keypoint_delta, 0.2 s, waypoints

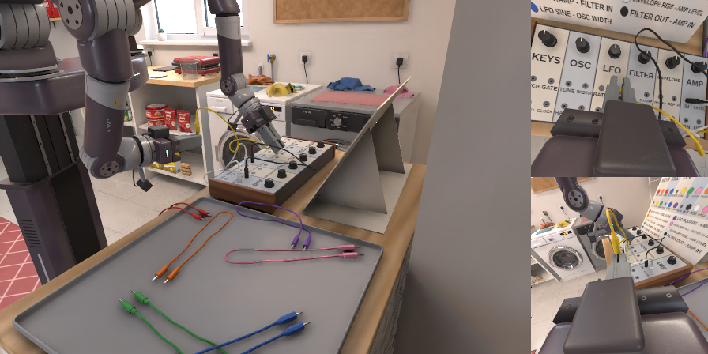R -177 263 794, 69 10 72, 72 1 -69, 2. L 26 341 952, 56 76 -34, -53 0 -85, 10. Base. Camera 1286, -1 42 91, 100 3 0

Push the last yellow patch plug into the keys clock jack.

R500500500503500497497500503 L500504500505501509495501493 B500500500
